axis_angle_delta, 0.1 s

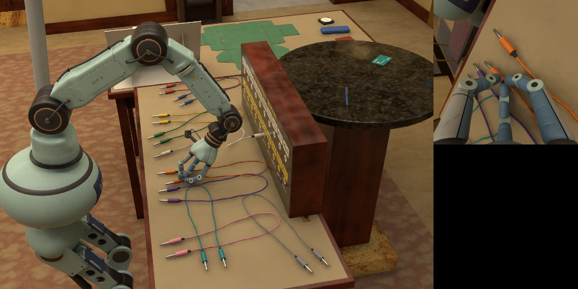R 358 -85 13, -62 -10 -78, 77 12 -63, 7, tips 0 -18 147, 8 1 144, -9 1 144. Base. Camera 280 -1403 1085, 11 80 -58, 98 -17 -4

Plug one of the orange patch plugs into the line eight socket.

position: 0.0 0.0 -0.1; rotation: 0.21 -0.97 -0.15 0.2; gripper: 0.0; thumb: 0.0 0.3 -0.1; index: -1.4 -0.3 -0.8; middle: 1.4 -0.3 -0.8
